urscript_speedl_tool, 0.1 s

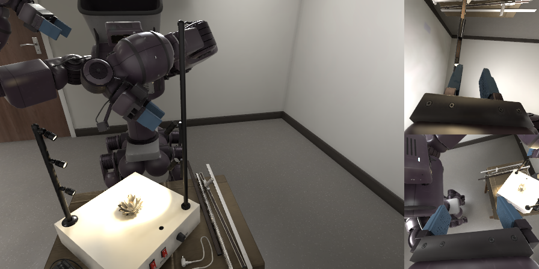R -471 62 859, 77 63 13, 18 -2 -98, 94. L -123 254 570, 75 66 0, 2 -2 100, 36. Camera 599, 0 46 89, 100 0 0

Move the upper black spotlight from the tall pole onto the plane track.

speedl(in_tool([0.000, 0.000, 0.000, 0.00, 0.00, 0.00]), a=5) # right
rq_move(0) # right
speedl(in_tool([-0.034, -0.081, 0.006, -0.10, -0.36, 0.22]), a=5) # left
rq_move(158) # left
